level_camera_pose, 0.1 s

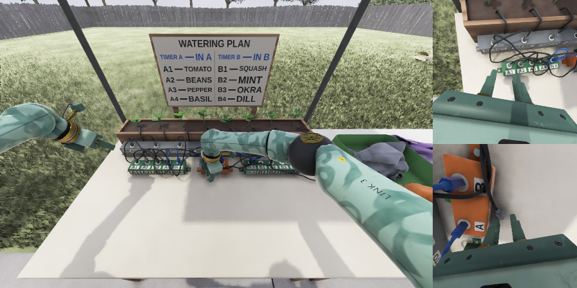R -30 541 369, -8 100 -3, 42 1 -91, 24. L -419 380 399, 16 87 47, 94 1 -34, 34. Base. Head 0 43. Camera 574, 0 68 73, 100 0 0
R493635342492600497542501409024 L395595350516587547594501466034 B500500500 E500500

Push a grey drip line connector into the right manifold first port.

R494636342
